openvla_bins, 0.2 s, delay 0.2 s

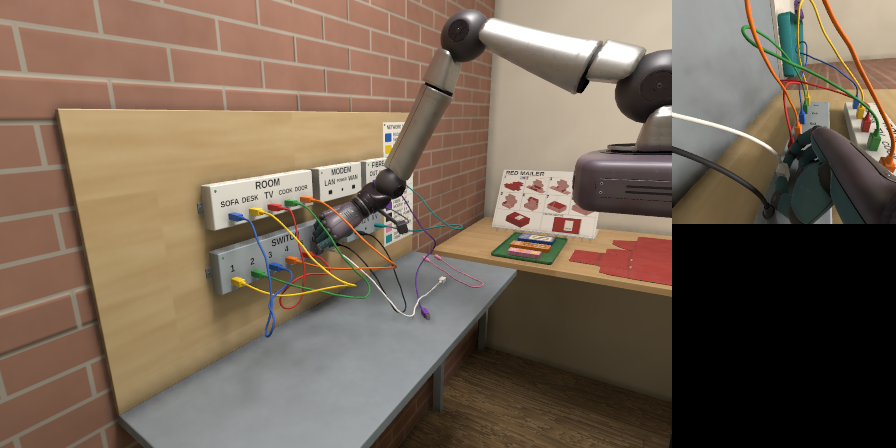R -39 64 959, -59 61 53, -53 21 -83, 4, tips 18 33 107, 19 58 108, 7 45 63, -10 43 56, -22 42 51. Base. Camera 1278, -4 -97 -24

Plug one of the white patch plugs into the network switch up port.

131 129 125 130 135 132 49 127 123 128 127 133 128 128 128 132 128 126 131 128 127 131 128 128 128
